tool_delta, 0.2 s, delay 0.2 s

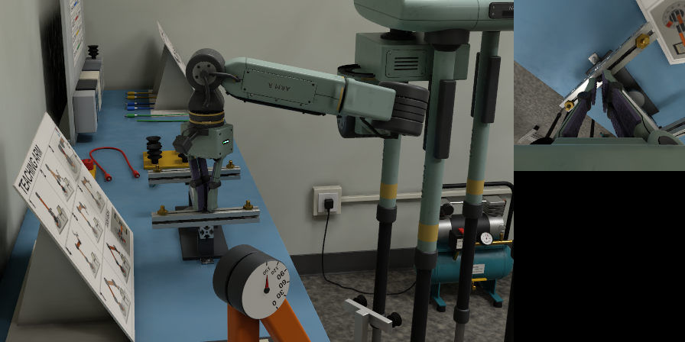R -88 488 1291, 0 100 0, -83 0 55, 8. Base. Camera 1452, 0 32 95, 100 -1 0

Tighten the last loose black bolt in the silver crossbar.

R503495501500499611492 B500500500
